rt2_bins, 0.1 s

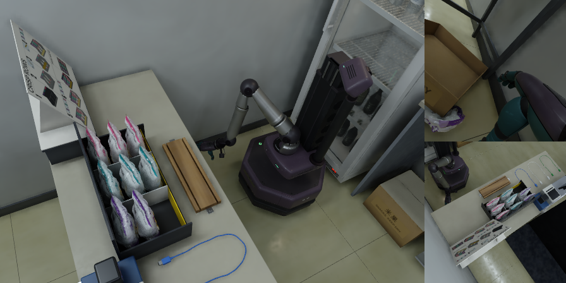R 471 -241 243, 18 -10 -98, 83 -51 21, 96, tips 15 -20 118, 21 114 119, 4 114 121, -12 115 117, -28 112 97. Base. Camera 1046 840 1896, -32 -55 -77, -91 42 8

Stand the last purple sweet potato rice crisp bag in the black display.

0 128 128 127 128 128 128 0 128 128 128 128 128 128 128 128 128 128 128 128 128 128 128 128 128 128
